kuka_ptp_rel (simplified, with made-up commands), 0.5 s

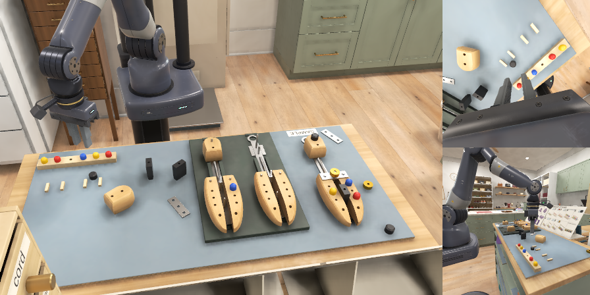R joints 33 31 87 0 61 6, 435 -244 133, 1 0 -100, -63 -78 -1, 24. Torso joints 541. Base. Camera 1285 -153 766, -72 25 -64, 32 95 1

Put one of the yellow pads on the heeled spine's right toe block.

PTP_REL {A1 15.24, A2 6.01, A3 -2.24, A4 0.13, A5 -3.57, A6 -1.83}
